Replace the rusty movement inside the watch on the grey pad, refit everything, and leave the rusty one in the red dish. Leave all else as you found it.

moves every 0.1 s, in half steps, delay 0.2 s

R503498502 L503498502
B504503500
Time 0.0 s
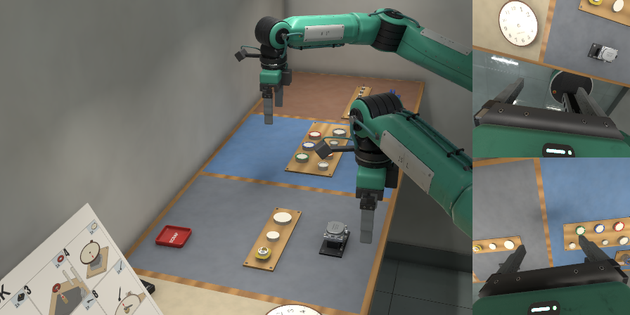C527 R523659620499600500527500596110e605618663 L560660489500600500526500596110e599621406

B514511500
B524520500
R493504496 B528523500
L494504494 B523519501
hold
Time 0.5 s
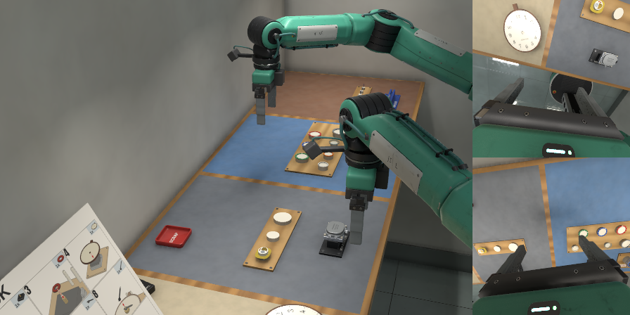C527 R513659616499600500527500596110e595618659 L550661485500600500526500596110e589621402

hold
hold
hold
hold
hold
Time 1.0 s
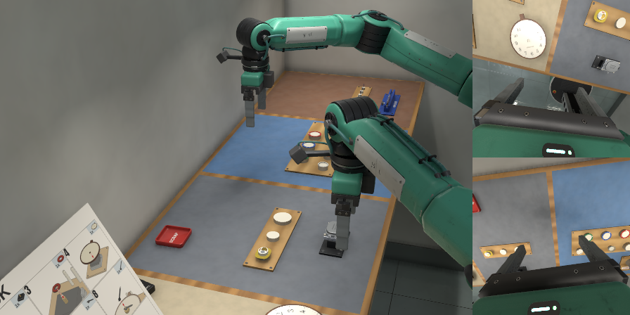C527 R511658615499600500527500596110e592617658 L549660484500600500526500596110e587621401

hold
hold
hold
hold
L501500503500500500460
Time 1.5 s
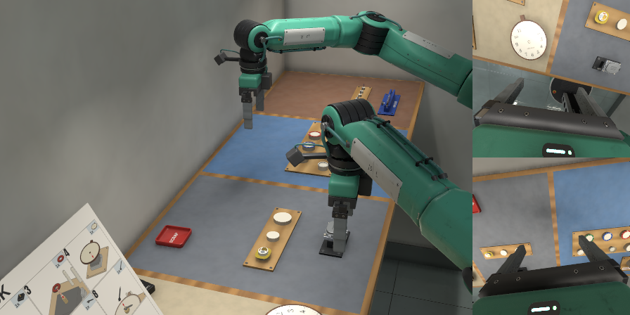C527 R510659614499600500527500596110e592618658 L548660483500600500526500596110e587621400

L503502511500500500460
L507506525500500500460
L508516546500502500477
L508524567
L510532584500504500500e449452558
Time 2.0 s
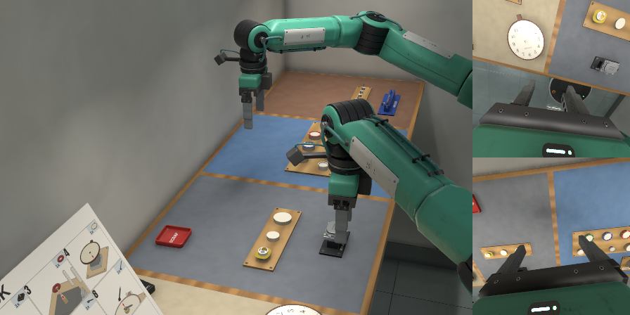C527 R510659614499600500527500596110e592618658 L548662488500600500527499596059e584618403

L512534592
L513536595500504500500
L512536596502504501500
L512536596502504501500e440466590
L512536596502504501500e441470595
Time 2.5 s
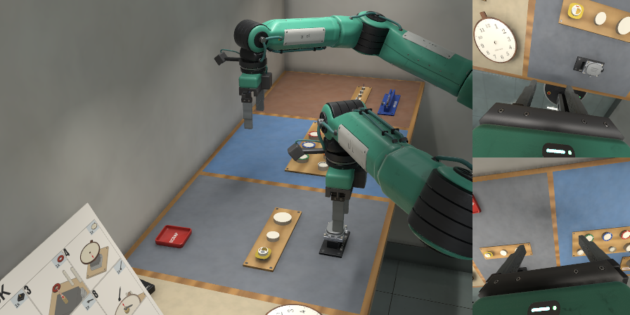C527 R510659614499600500527500596110e592618658 L550672511500600500530500595059e569607421

L511540594e444478599
L510544591502504501500e446490598
L510546579e452500588
L509546565e459508576
L507538541500502500500e470510552
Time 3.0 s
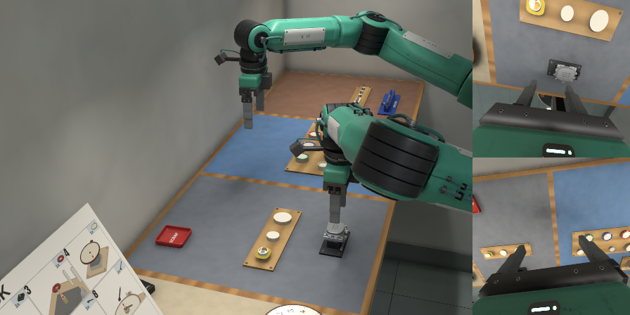C527 R510659614499600500527500596110e592618658 L552683535500600500533500595059e556602446

L503528520e482510527
L502514505
hold
hold
hold
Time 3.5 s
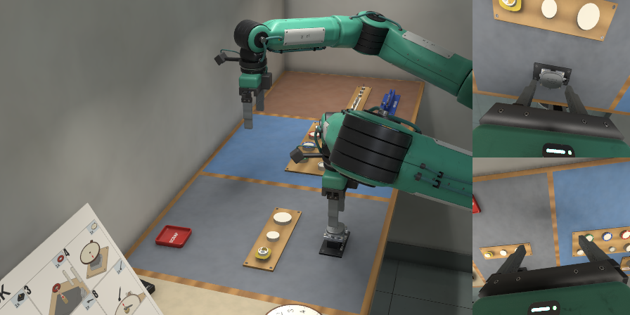C527 R510659614499600500527500596110e592618658 L553690540500600500533500594059e552604453

hold
hold
L502496501
L503496499
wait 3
L502506501
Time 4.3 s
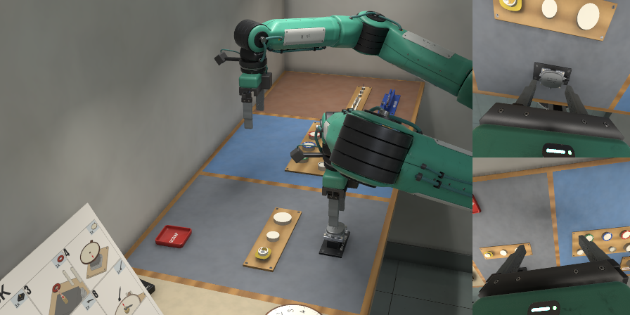C527 R510659614499600500527500596110e592618658 L553689540500600500533500594059e552603453

L501514503502500501500
L501526503
L501534503
L502530501
L500518500
L503506499
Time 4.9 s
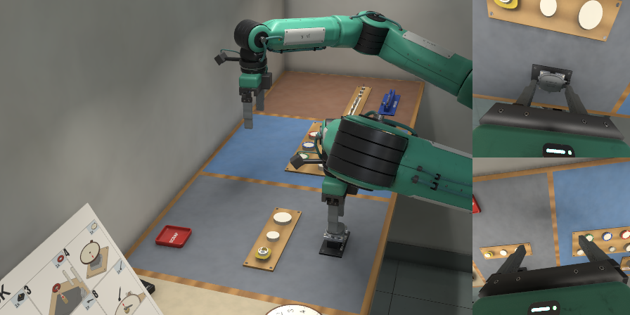C527 R510659614499600500527500596110e592618658 L553695541500600500533500594059e550607455

hold
hold
hold
L502498501500500500476
hold
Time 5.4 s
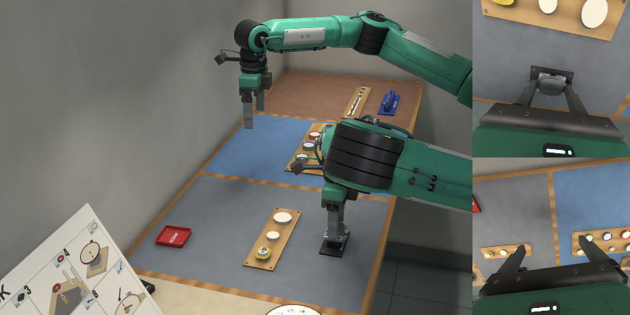C527 R510659614499600500527500596110e592618658 L553697541500600500533500594059e549607455

hold
hold
R510498499 L502494501
R522500494 L502482501
R544502483 L501468503
R569506472500502500500 L498452503e512480495
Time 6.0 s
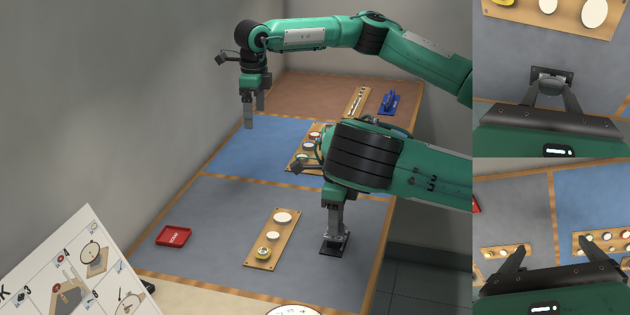C527 R511659614499600500527500596110e593617659 L553697541500600500533500594047e549607455

R589510465 L483464513e504486509
R600512462500502500500 L457480535e489500531
R603514460498502499500 L434500555e477514553
R604514458499504497500 L422516564e472522565
R605514456 L419524566e470530573
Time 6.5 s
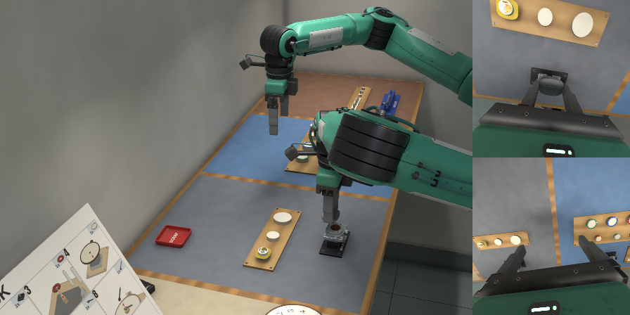C527 R531662606498600501529500596110e601617669 L547689546500600500533499594047e549605460

R607512457 L420528565e471534571
R608510456498502499500 L431534557e474538566
R608510456498504499500 L450544543e479538553
R607514453 L469546526
R602516450501502498500e501486494 L488534509
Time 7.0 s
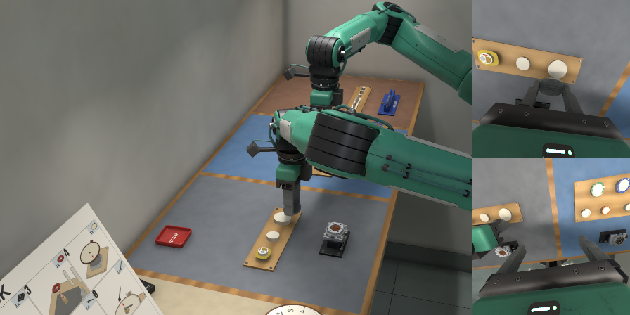C527 R558666595499600500531500595110e607614674 L527697562501600500533500594047e542613477

R594518440501502498500e489482480 L497518501
R583522427499504497500e471484463 L504506498502500501500
R551530414e449490444
R509534404
R474536400
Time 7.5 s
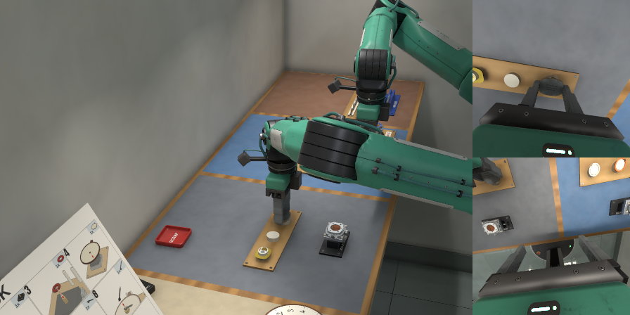C527 R581671579500600500534500594110e603610667 L524703564500600501533499594047e541616478

R454536403
R447536408e438516407
R446540409499500502500
R446540412
R448540422
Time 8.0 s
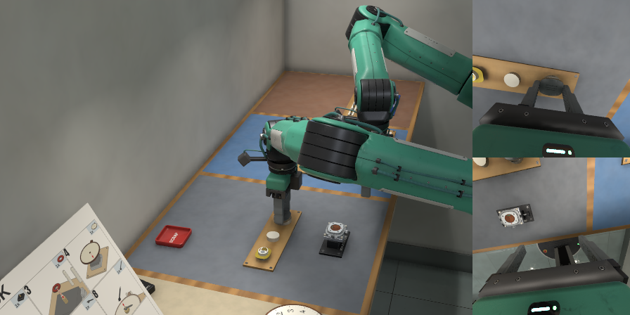C527 R572681555501600500534499594110e585613642 L524703564500600501533499594047e541616479

R457536439
R470528460
R483516481
hold
R500500500
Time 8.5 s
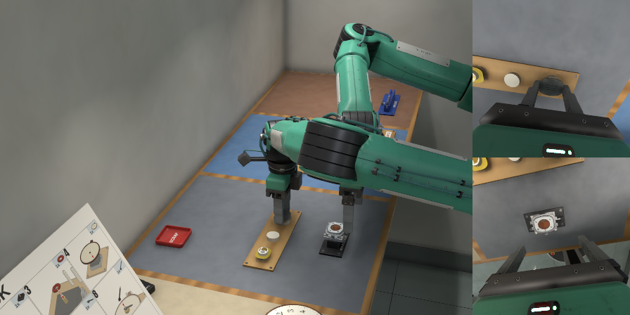C527 R562690539500600500534500594110e577619628 L524703564500600501533499594047e541616478

hold
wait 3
R502496501
hold
hold
hold
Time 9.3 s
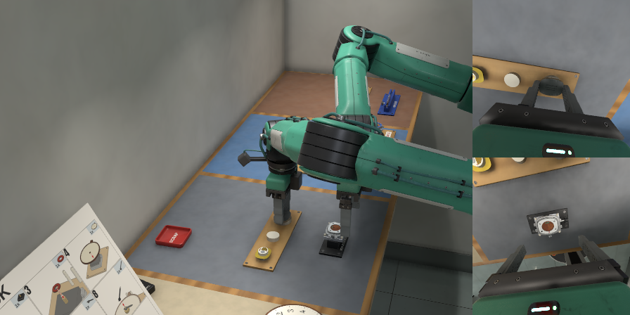C527 R561690538500600500534500594110e577619628 L524703564500600501533499594047e541616478

R504508500500500500460 L502502501500500500510
R504518500500500500460 L502502501500500500506
R504530498500500500460e496510495
R504534498499500502460e495510493 L503496499
R503528499499500502460e495514497 L503486499
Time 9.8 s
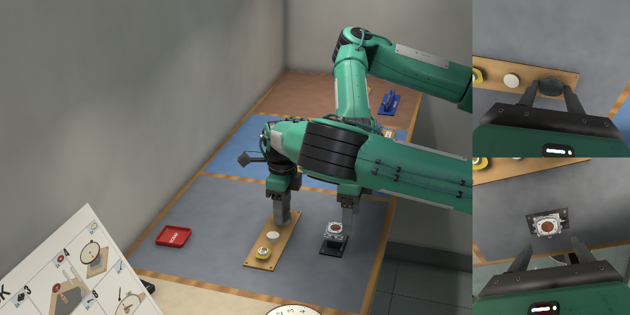C527 R561694538500600500534500594069e577621628 L524703564500600501533499594053e541617479

R503518499499500502471e496516500 L502476501
R502510501 L502460501
L502448501
L503452499
L503468499
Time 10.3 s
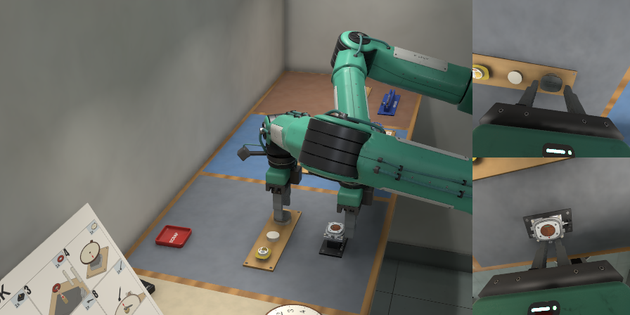C527 R561699538499600499534501594018e576623627 L524696564500600501533499594053e542613477

L502484501
hold
L502498501
hold
R504498500500500500482
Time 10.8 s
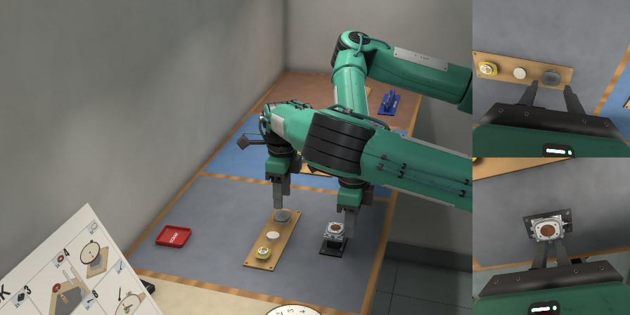C527 R561699538499600499534501594018e576623627 L524692564500600501533499594053e543612477

hold
R502498501
hold
R503498502
R513498498
R522498494
R534498489
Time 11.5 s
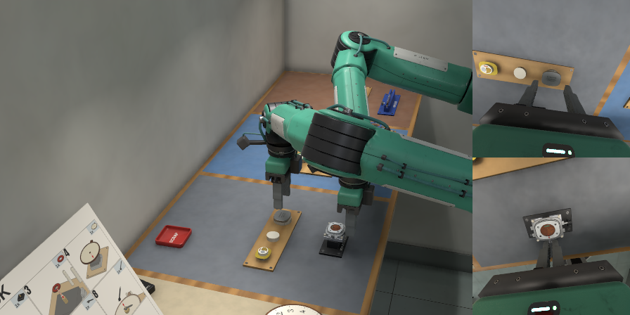C527 R562699538499600499534501594006e576622627 L524692564500600501533499594053e543612476

R537498491
R541500509
R540500534
R533500567
R526502593e531494587
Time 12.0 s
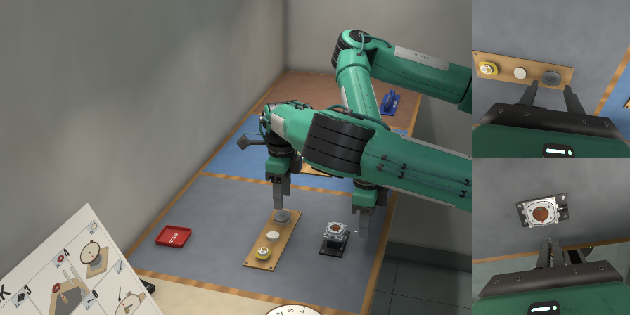C527 R571699539499600500534501594006e577621629 L524692564500600501533499594053e543612476

R520502606
R519502605 L503498499
R516502597 L509498492e503494499
R514502584 L516498479
R509500561 L532496460
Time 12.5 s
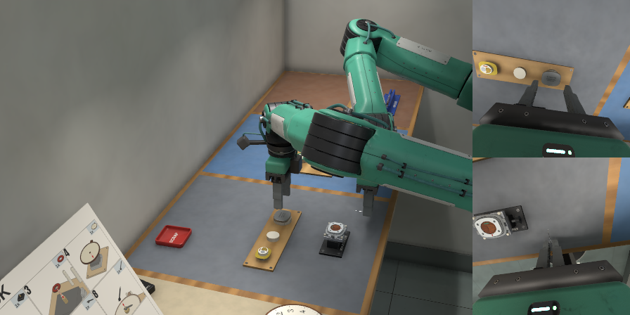C527 R576700564499600499534501594006e588621653 L524692563500600501533499594053e543611476

R507500536 L544498442
R503500515 L557498429
R502500504 L567498426498498499500e520486433
L580498435e523482444
L586500450e519486458
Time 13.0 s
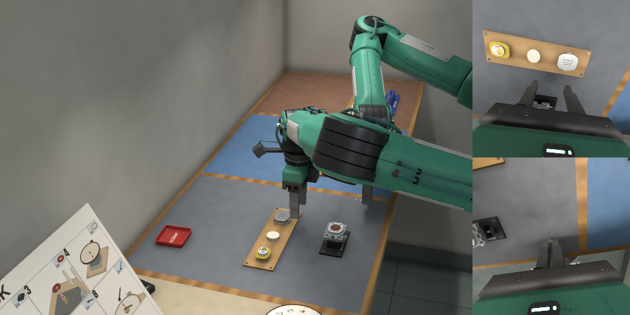C527 R577700573499600499534501594006e593622662 L536692549500600501533499594053e547608461

L576510467e510496474
L560520479e501502489
L534524492e496506502
L513520498
hold
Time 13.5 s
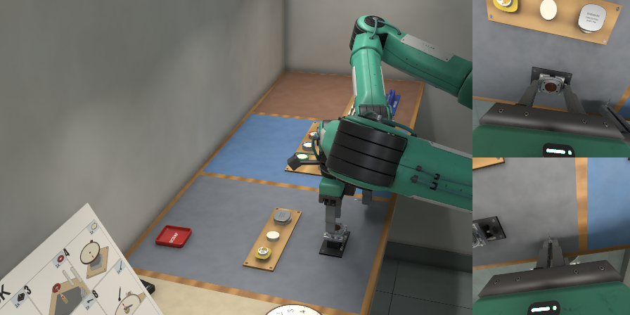C527 R577700573499600499534501594006e593622662 L552695541500600500533500595053e550606455

hold
L503498499
hold
L502500501500500500481
hold
hold
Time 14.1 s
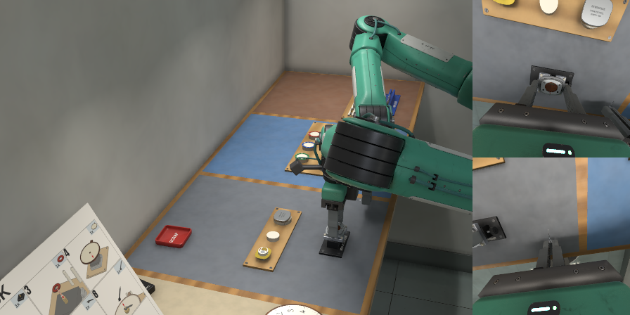C527 R577700573499600499534501594006e593622662 L553697541500600500533500595052e549607455

hold
L503496499
L503484499
L497474501500500500490
L473468503
L445472508
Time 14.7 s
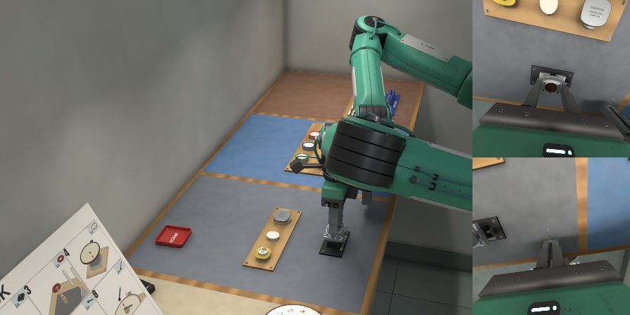C527 R577700573499600499534501594006e593622662 L552694541500600500533500595041e550606455

L418486511e491510508
L401504513e485518519
L394516513e479528525
L396522512e477534528
L416532510e477534528
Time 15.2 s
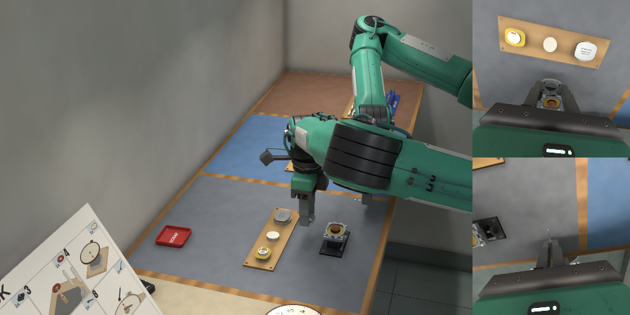C527 R577701573499600499534501594006e593622662 L531693543501600500533500595041e548609457

L440544508e479534525
L470540504
L490528501501500503500
L502512501
hold
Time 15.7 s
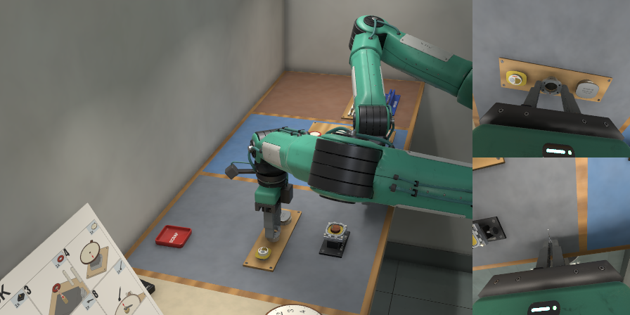C527 R577700573499600499534501594006e593622662 L517702545500600500533500595041e544616462

hold
hold
L503500499500500500510
L503500499500500500509
hold
hold
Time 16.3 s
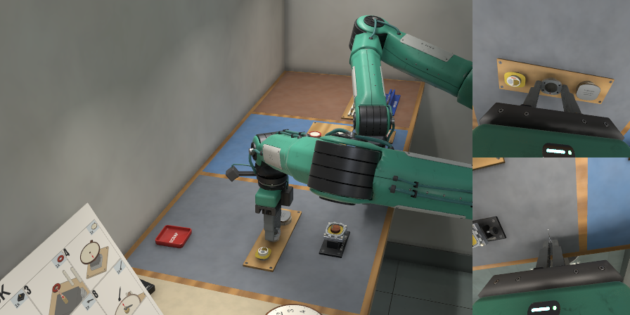C527 R577700573499600499534501594006e593622662 L517702545500600500533500595051e543616462

L502490501
L500478500
L513464498
L537454496
L566456494e519468483
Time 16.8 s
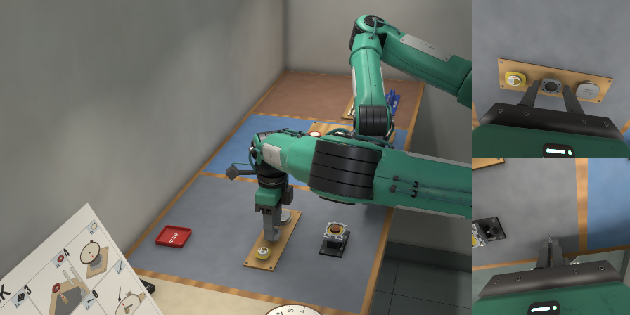C527 R577700573499600499534501594006e593622662 L517700545500600500532500595050e544615461

L591470490e520468481
L605484486e518474480
L609488486e515478481
L602498487e511484488
L584514490e504494498
